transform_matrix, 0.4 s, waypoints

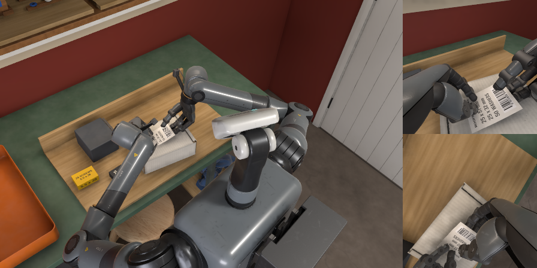R 510 -224 128, 24 78 -58, -18 -55 -82, 30, tips 17 23 124, 26 70 125, 6 70 125, -13 40 66. L 538 -157 107, -21 -48 -85, -95 30 6, 0, tips 17 -37 124, 24 -56 124, 6 -44 75, -13 -40 67. Base. Camera -158 414 1167, 41 -51 -76, -73 -68 6
right matrix: 0.955 -0.178 0.237 0.510 -0.296 -0.550 0.781 -0.224 -0.009 -0.816 -0.578 0.128; gripper: 0.030; thumb: 0.017 0.023 0.124; index: 0.026 0.070 0.125; middle: 0.006 0.070 0.125; ring: -0.013 0.040 0.066
left matrix: -0.231 -0.951 -0.206 0.538 -0.825 0.304 -0.476 -0.157 0.515 0.060 -0.855 0.107; gripper: 0.000; thumb: 0.017 -0.037 0.124; index: 0.024 -0.056 0.124; middle: 0.006 -0.044 0.075; ring: -0.013 -0.040 0.067
base: 0.000 0.000 0.000

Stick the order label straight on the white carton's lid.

right matrix: 0.955 -0.178 0.237 0.510 -0.296 -0.550 0.781 -0.224 -0.008 -0.816 -0.578 0.128; ring: -0.013 0.041 0.066
left matrix: -0.231 -0.951 -0.205 0.538 -0.825 0.303 -0.477 -0.157 0.515 0.059 -0.855 0.105; thumb: 0.016 -0.036 0.124; index: 0.024 -0.056 0.125
